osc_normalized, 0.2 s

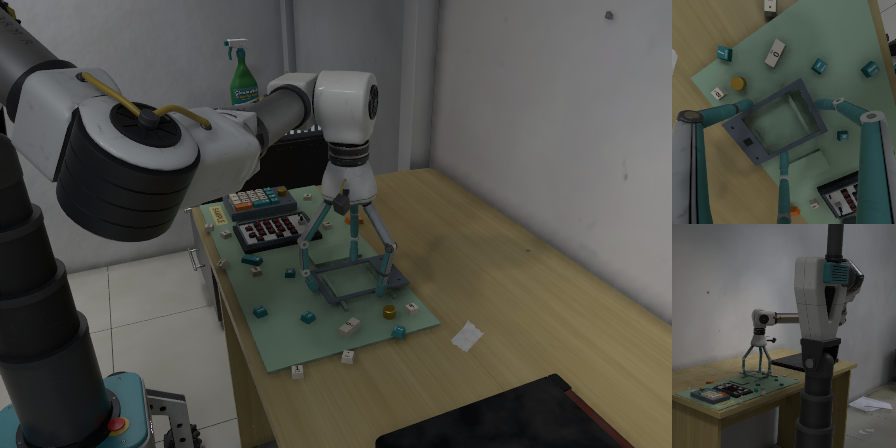R 513 -270 33, 0 0 -100, -50 87 0, 106, tips 0 -59 199, 51 29 199, -52 30 200. Base. Camera 222 -960 528, 32 82 -47, 93 -37 -2

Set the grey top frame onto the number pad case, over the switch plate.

[-0.001, -0.002, 0.069, 0.000, 0.000, 0.000, -0.04, 0.000, 0.000, 0.000, 0.000, 0.000, 0.000, 0.000, 0.000, 0.000, 0.000, 0.000, 0.000]
